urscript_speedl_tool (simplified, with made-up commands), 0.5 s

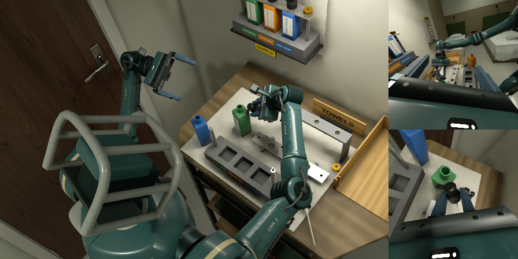R -3 1059 825, -51 74 44, 25 -36 90, 31. L -209 863 818, 85 7 -52, -50 40 -77, 110. Base. Camera 1203, -16 80 58, 98 20 0

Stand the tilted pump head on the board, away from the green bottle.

right: speedl(in_tool([0.050, 0.088, -0.169, -0.26, 0.22, 0.58]), a=5)
right: rq_move(207)
left: speedl(in_tool([0.000, 0.000, 0.000, 0.00, 0.00, 0.00]), a=5)
left: rq_move(0)
set_base([0.000, 0.000, 0.000])
